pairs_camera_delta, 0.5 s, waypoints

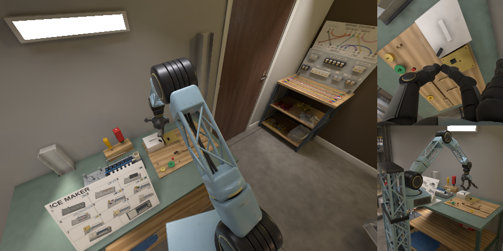R -196 64 1067, 0 72 69, 4 -69 72, 0, tips 0 -10 175, 30 125 156, 0 10 178, -30 127 155. Base. Camera 928, 0 -73 -69

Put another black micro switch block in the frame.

position x=+1 y=+6 z=+6 rotation rx=+0.0 ry=+0.1 rz=+0.0 thumb thumb_x=+0 thumb_y=+0 thumb_z=+0 middle middle_x=+0 middle_y=-3 middle_z=-1 ring ring_x=+0 ring_y=+1 ring_z=-1 | base forward=+0 left=+0 turn_left=+0.0
